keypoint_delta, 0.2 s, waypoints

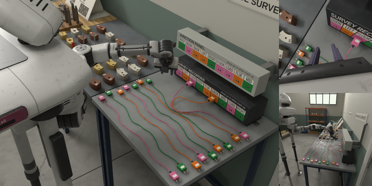R 140 846 1294, 11 86 49, 98 0 -22, 38. Base. Camera 941, 0 60 80, 100 0 0

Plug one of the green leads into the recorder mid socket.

R487502508477500494479500514 B500500500
